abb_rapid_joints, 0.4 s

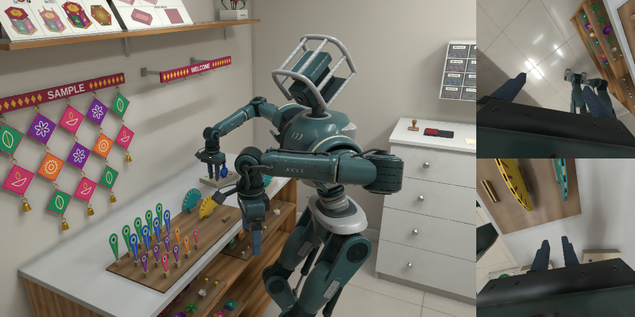R joints 105 82 -120 115 -94 76 -15, 363 -393 896, 0 0 -100, 74 -67 0, 24. L joints -7 109 17 111 111 -91 25, 361 408 1081, 0 0 -100, 0 -100 0, 110. Torso joints 396. Base. Camera 534 1223 1632, -16 -91 -37, -98 19 -3
T_ROB_R: MoveAbsJ [105.5,82.5,-119.7,115.3,-94.3,76.3,-15.1], vmax, fine, tool0;
T_ROB_R: g_MoveTo 24.4;
T_ROB_L: MoveAbsJ [-7.4,109.1,17.0,111.1,110.9,-91.4,25.4], vmax, fine, tool0;
T_ROB_L: g_MoveTo 110.0;
Set_torso [396.1];
Set_base [0.0,0.0,0.0];

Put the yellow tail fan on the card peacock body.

T_ROB_R: MoveAbsJ [99.6,66.3,-116.2,116.0,-93.9,72.5,-1.9], vmax, fine, tool0;
T_ROB_L: MoveAbsJ [-7.4,109.0,17.0,111.1,110.8,-91.3,25.4], vmax, fine, tool0;
Set_base [-0.2,0.2,0.0];
